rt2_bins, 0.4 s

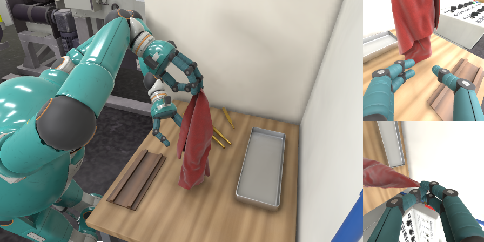R 539 -165 1251, 77 -36 -53, 48 -22 85, 0, tips 0 -2 144, 12 2 147, -12 -6 143. L 488 -62 993, 29 -81 -50, -94 -34 0, 34, tips 0 26 146, 12 -25 147, -12 -25 147. Base. Camera 472 -739 1583, 5 80 -60, 100 -5 1

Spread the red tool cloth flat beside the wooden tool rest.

0 128 128 134 142 122 117 255 128 128 128 128 128 128 128 128 128 123 125 128 129 129 136 186 128 128 128 128 128 128 128 128 128 128 128 128
